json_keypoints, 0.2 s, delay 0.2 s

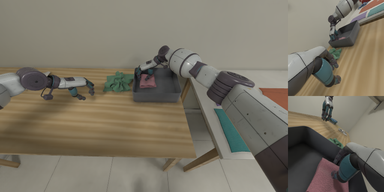R 895 4 833, 1 18 -98, 1 98 18, 29, tips 22 36 153, 30 85 154, 6 85 154. L 650 344 905, 13 -6 -99, -70 70 -13, 30, tips 21 -33 153, 30 -83 155, 6 -83 154. Base. Head 0 49. Camera 212 0 1395, 66 0 -75, 0 -100 0
{"right": {"points": [893.6, -17.8, 951.1, 894.7, -20.1, 828.7, 895.3, 27.8, 837.5], "thumb": [21.9, 35.5, 152.6], "index": [29.9, 84.6, 154.3], "middle": [5.8, 84.6, 154.1]}, "left": {"points": [634.9, 350.8, 1023.8, 632.2, 361.7, 901.7, 667.6, 326.4, 908.2], "thumb": [21.2, -32.5, 153.2], "index": [30.1, -83.2, 154.8], "middle": [6.0, -83.5, 154.4]}, "base": [0.0, 0.0, 0.000], "head": [-0.001, 0.851]}

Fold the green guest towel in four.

{"right": {"points": [893.6, -17.9, 956.1, 894.6, -22.7, 833.2, 895.4, 30.4, 843.0], "thumb": [21.2, 31.1, 153.2], "index": [29.9, 85.3, 154.7], "middle": [5.8, 85.6, 154.7]}, "left": {"thumb": [21.5, -32.2, 153.1], "middle": [6.0, -83.6, 154.4]}, "base": [-0.1, 0.1, 0.000]}
